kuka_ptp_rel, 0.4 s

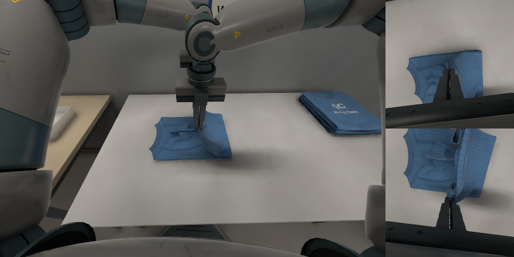R joints 120 17 -101 118 -65 75 91, 440 0 203, -1 0 -100, 8 -100 0, 3. L joints 118 11 -114 80 -60 78 65, 650 14 204, 0 0 -100, 8 -100 0, 4. Torso joints 615. Base. Head 3 49. Camera 134 4 537, 66 3 -75, 5 -100 0

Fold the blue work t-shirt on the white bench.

R: PTP_REL {A1 -1.24, A2 -6.83, A3 -1.35, A4 -2.71, A5 -1.60, A6 -0.69, A7 3.37}
R: GRIP(4.5)
L: PTP_REL {A1 -1.19, A2 5.93, A3 -0.81, A4 5.90, A5 -2.23, A6 -3.95, A7 -0.20}
L: GRIP(3.9)
